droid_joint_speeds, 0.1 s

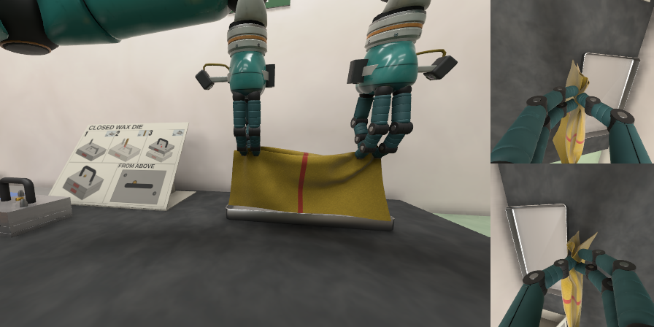R joints 108 64 -66 109 91 -92 -113, 508 -146 178, 26 1 -97, -97 -4 -26, 0, tips 0 -2 144, 12 17 144, -12 10 148. L joints 111 48 -65 104 -92 97 81, 495 54 176, 25 1 -97, 97 3 25, 0, tips 0 15 144, 12 1 145, -12 2 146. Torso joints 438. Base. Camera 195 15 179, 98 16 -10, 16 -99 0

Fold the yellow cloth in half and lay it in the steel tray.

[-0.09, -0.19, -0.03, -0.50, -0.54, 0.34, -0.28, 1.00, 0.000, 0.000, 0.000, 0.000, 0.000, 0.000, 0.000, 0.000, 0.000, -0.03, -0.12, -0.12, -0.50, -0.51, -0.31, -0.46, 1.00, 0.000, 0.000, 0.000, 0.000, 0.000, 0.000, 0.000, 0.000, 0.000, 0.000, 0.000, 0.000, 0.00]
